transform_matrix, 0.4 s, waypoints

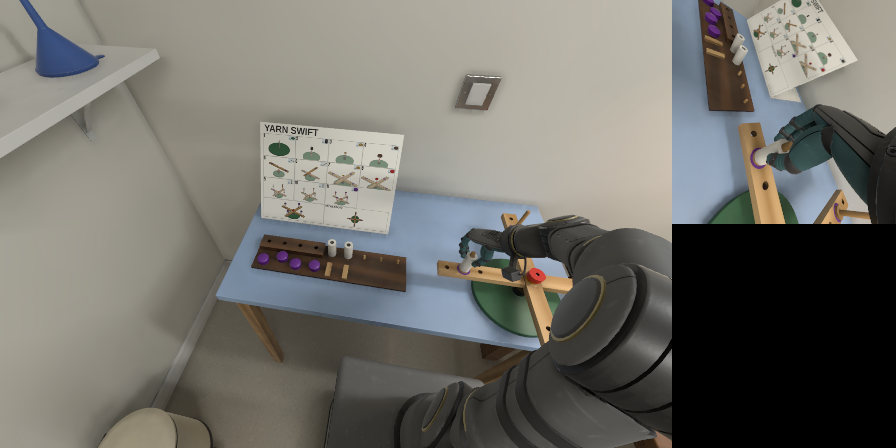R 415 -81 144, 0 -2 -100, 79 61 -1, 17, tips 13 24 105, 18 52 105, 3 53 106. Base. Camera 15 171 682, 64 11 -76, 17 -99 0
matrix: -0.613 0.790 0.003 0.415 0.790 0.613 -0.020 -0.081 -0.017 -0.010 -1.000 0.144; gripper: 0.017; thumb: 0.013 0.024 0.105; index: 0.018 0.052 0.105; middle: 0.003 0.053 0.106
base: 0.000 0.000 0.000

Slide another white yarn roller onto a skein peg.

matrix: -0.614 0.790 0.003 0.415 0.789 0.613 -0.020 -0.082 -0.018 -0.010 -1.000 0.155; gripper: 0.020; thumb: 0.013 0.021 0.105; index: 0.018 0.054 0.105; middle: 0.003 0.054 0.106
